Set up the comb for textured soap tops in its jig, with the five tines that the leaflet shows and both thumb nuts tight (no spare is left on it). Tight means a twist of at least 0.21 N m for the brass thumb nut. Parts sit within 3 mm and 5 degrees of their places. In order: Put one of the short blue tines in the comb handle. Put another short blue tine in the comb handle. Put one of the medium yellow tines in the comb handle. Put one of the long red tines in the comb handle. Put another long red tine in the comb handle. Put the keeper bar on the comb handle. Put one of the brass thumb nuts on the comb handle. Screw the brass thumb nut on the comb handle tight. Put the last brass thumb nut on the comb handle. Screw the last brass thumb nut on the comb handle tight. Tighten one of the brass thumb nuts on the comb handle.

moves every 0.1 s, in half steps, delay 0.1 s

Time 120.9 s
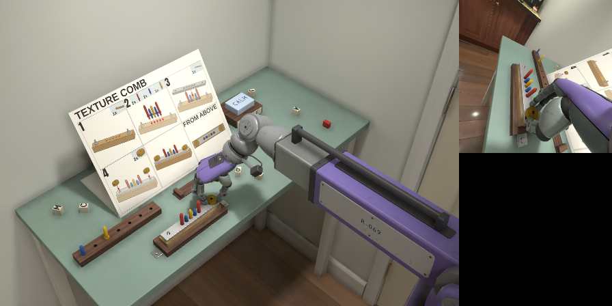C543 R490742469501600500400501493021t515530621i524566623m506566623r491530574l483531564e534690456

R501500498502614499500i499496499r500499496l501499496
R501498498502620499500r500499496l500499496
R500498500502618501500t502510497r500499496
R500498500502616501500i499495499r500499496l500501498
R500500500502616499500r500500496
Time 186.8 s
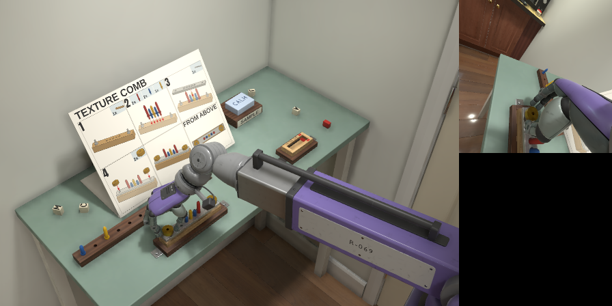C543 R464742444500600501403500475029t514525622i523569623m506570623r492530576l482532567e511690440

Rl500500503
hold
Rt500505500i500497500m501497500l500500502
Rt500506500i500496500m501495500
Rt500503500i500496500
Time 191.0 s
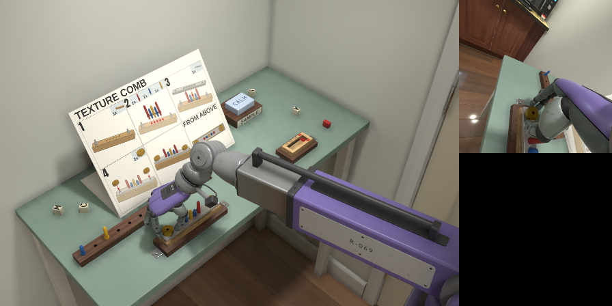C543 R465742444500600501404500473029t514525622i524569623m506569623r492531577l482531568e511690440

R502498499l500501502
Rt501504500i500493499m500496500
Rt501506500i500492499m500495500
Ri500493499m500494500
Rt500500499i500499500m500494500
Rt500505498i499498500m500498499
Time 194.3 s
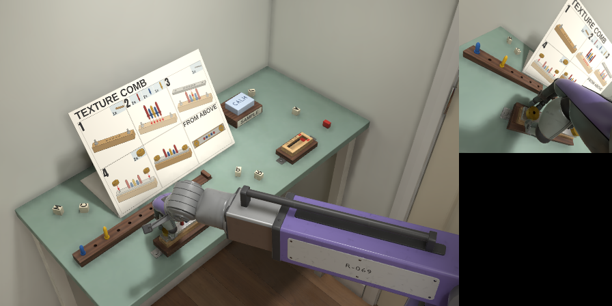C543 R465743443502600499427502569029t515525622i525569624m506569623r492528566l483531557e507690415

R503496503499382504500i500500499r500501502l500500502
R503496503499382504500i499500499r500500503l500499505
R503496503499382502500r499502506l499500509
R501496502499388502500r499502506l499500506
R501496502497424503500r499501505
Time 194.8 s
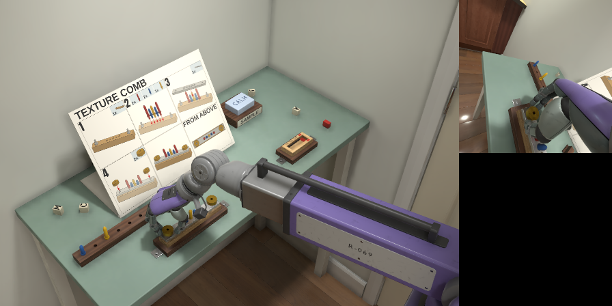C543 R465742444502600501401502488029t515525622i524569623m506569623r492530572l482531564e512690436

R501496502497466503500r500501504l500501502
Rr500501503l501501502
Rr500501503l500501505
Rl500501505
Rt500503500i500499500m500496500
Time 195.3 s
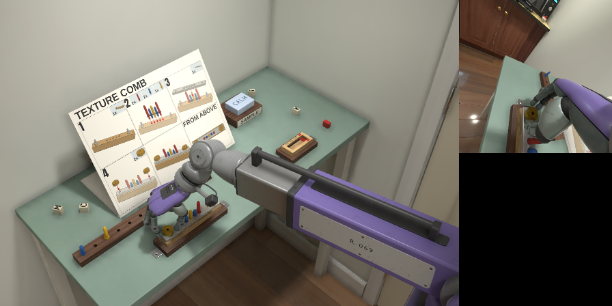C543 R464742444500600500404500473029t515525622i524569623m506569623r492531578l482532569e511690440

Rt500504500i500498500m500495500
Rt500504500m500495500
Rt500499500i500498500m500495500
Ri500498501m500499500
hold
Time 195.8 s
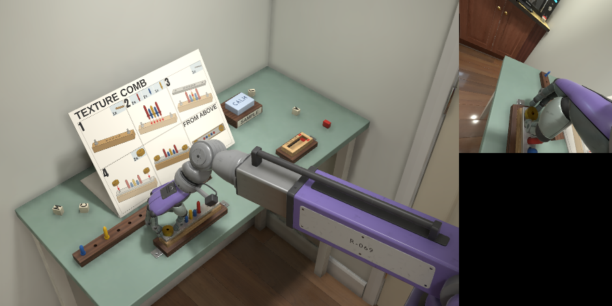C543 R464742444500600500404500473025t515526622i524566623m506565624r491531578l482532570e510690440

Ri500496500m500500499
Ri500493499
Rt500501500i500497500m500498500
Rt501506499i499496499m500496499r500500498l501500499
Rt501512497i499495499m500494498r500499496l501499497
Rt501510497m500496498l502499496
R502498499500524500500t501509498r500499496l502499496
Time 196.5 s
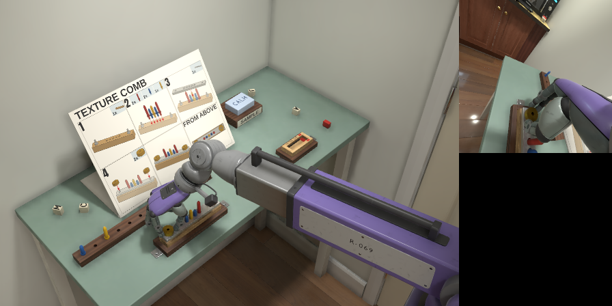C543 R464742444500600500404500473022t515527622i524564623m506563623r492531576l482531568e511690440

R502500499500566500500t501508498r500499496l502499496
R504500499500602500500r500499496l501499496
R504498499500616500500t502509498i499494499m500495499r500499496l501499496
R502498499502618499500t502510497m500494498r500499496
R502498499502620499500t503511497i498493499m500493498r500499496l500500498
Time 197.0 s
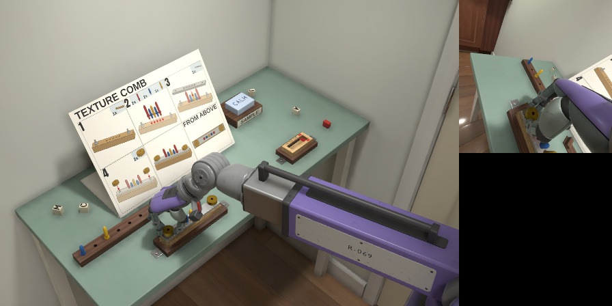C543 R465742444501600498408502538022t514527622i524564623m506564623r492529571l484530561e512690423

R502498499504620501500r500499496l500501498
R502498499504620501500r500499496
R500500500502622499500r500500496l500501499
R500500500502622499500
R499498498501596498500r500500497l500501499
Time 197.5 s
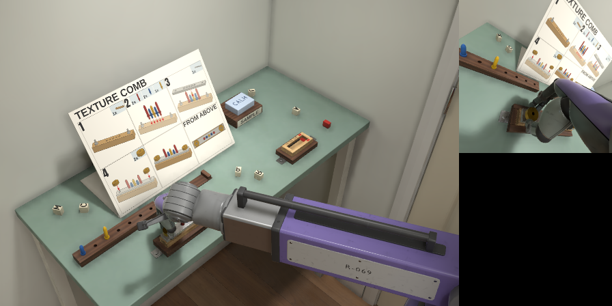C543 R465742444499600498483501599021t514527622i524563623m507564623r492528566l483531558e495690409

R499498498501552498500
hold
Rt504512497m499493497r500501498
hold
hold
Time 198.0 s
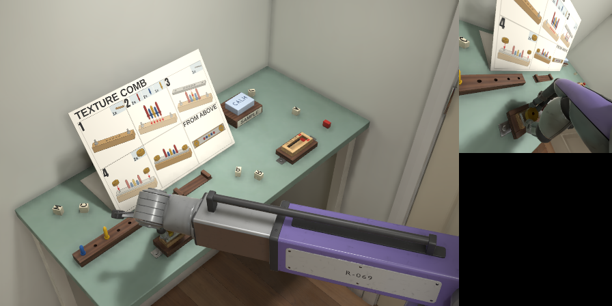C543 R465742444500600500516500599021t514527622i523563623m506564623r492529564l483531557e488690408

R501498498t503509498i500495499m500495498
R501498498502492499500t501503500i500498500m500498500r499500500
R501500498500454500500t500499500i499500500m500501500r500499500
R501500498500414500500i499501500
R504500499500388500500t500499500m500501500
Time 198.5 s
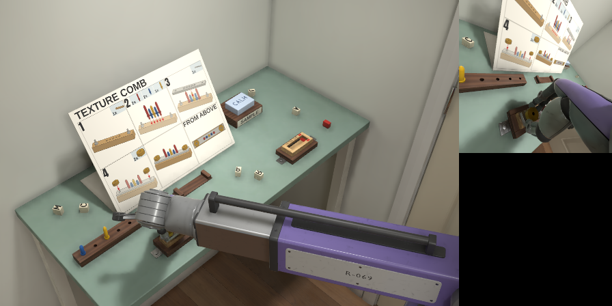C543 R464742444500600500497500600023t515526622i523564623m506565623r492528564l483531557e495690408

R504498499500382500500t500498500i500501500
R502496499499380502500t500497500i500503500m500502500r500501500
R502496499499380502500i500503500m500503500
R503496503499380504500t500499500i500501500m500502499
R503496503499380504500t500501500
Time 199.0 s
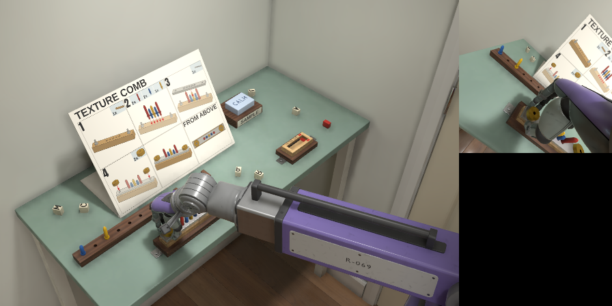C543 R465743443502600500416502554030t514524622i523568623m506569623r493529565l483531557e512690422

R503496503499380504500i500502500r499500505l499501504
R501496502499388502500r499501509l500500506
R501496502499424502500t500501500l500500510
R501496502497466503500r500502507l500501507
Rr500501503
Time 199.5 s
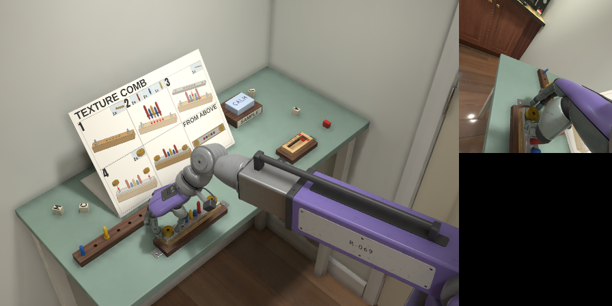C543 R465742443500600501404500474030t515525622i523570623m506569622r492530574l482532566e511690439

Rr500501503l500501502
Rl500500504
Rt500504500i500494499m501498500
Rt500505500i500492499m501496500
Rt500505500
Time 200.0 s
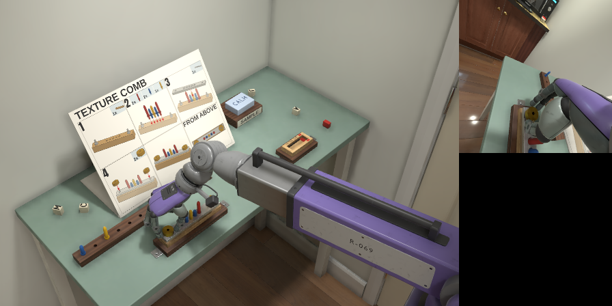C543 R465742444500600500404500474024t515527622i523565623m507567622r492531578l482532570e511690440

Rt500499499i500499500m500496500
Rt500502499i500501500m499500500
Rt501507498i500499499m500499499
Rt501512497i499496499m500497498r500499496l501499497
Rt501510498m500496499l502499496
R502498499500524500500r500499496
R502498499499566498500r500499496l502499496
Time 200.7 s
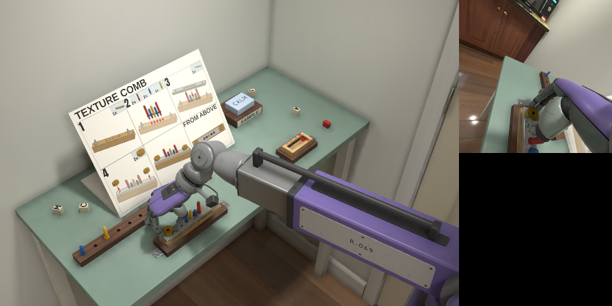C543 R465742444500600500401500483022t514528622i523565623m506565623r492530574l483531566e512690439

R502498499502602499500r500499496l501499496
R502498499502616499500t502509497i500496499r500499496l501499496
R502498499502620501500t502510497i500495499m500495498r500499496l501500497
R500498500502618501500t503511497i499494499m500494498r500499496l501500497
R500498500502620501500r500499496
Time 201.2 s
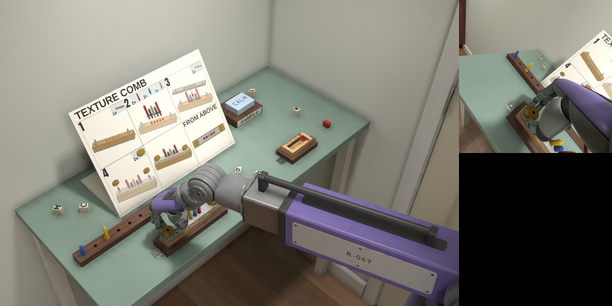C543 R465743443501600499423501564021t514529622i524565623m506566623r492529569l484530560e511690418

R500498500502620499500r500499496l500500498
R500498500502620499500r500500496
R501498502503620497500
R501498502503596497500l500501499
R500498500501554498500
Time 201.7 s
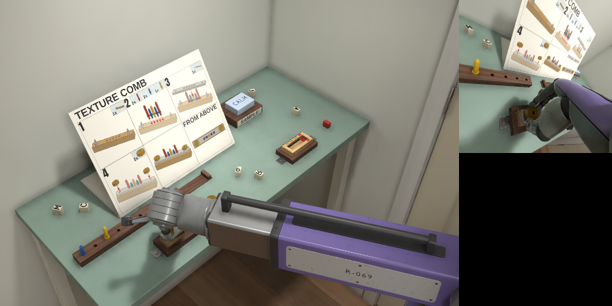C543 R465743444500600500508500600021t514529622i524565623m506565623r492528566l483530558e490690408

Rr499500497
hold
Rt503507498i499496499m499496498r500501498
Rt502505499i500497500m500497499
R502498501t501502500i500499500m500499500r500500499
